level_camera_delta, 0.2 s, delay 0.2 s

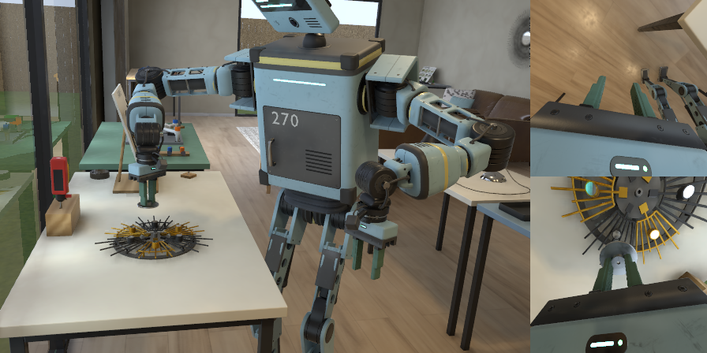R -336 501 1458, 0 100 0, -56 0 -83, 22. L 252 486 1017, 1 100 0, -60 1 80, 45. Base. Camera 598, 1 27 96, 100 -5 0

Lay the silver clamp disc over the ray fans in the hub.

R510525422499481501478 L500500500500500500500 B500500500
